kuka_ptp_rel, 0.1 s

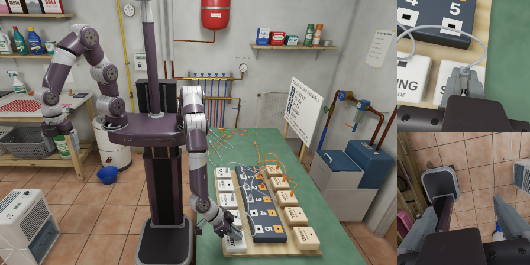R joints 31 1 9 131 0 39 -31, 286 -325 318, 0 0 -100, 0 -100 0, 94. L joints 6 55 42 57 -69 45 144, 498 385 63, 2 66 -75, 100 1 3, 15. Torso joints 896. Base. Camera 1059 228 823, -88 1 -48, 0 100 1

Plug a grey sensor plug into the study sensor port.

L: PTP_REL {A1 0.03, A2 -0.15, A3 0.14, A4 0.05, A5 -0.12, A6 -0.17, A7 0.27}
L: GRIP(26.8)
